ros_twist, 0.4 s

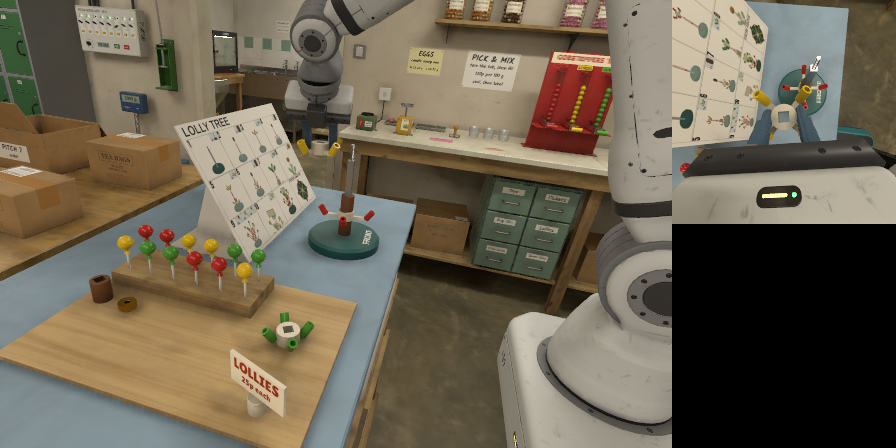R 548 -227 253, 10 -51 -86, -98 -20 0, 35. Base. Camera 322 466 421, 23 -88 -42, -95 -29 8

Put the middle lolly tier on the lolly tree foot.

twist: {linear: {x: -0.068, y: -0.105, z: 0.044}, angular: {x: -0.04, y: -0.02, z: -0.13}}
gripper: {position: 0.000}
cmd_vel: {linear: {x: 0.000, y: 0.000}, angular: {z: 0.000}}
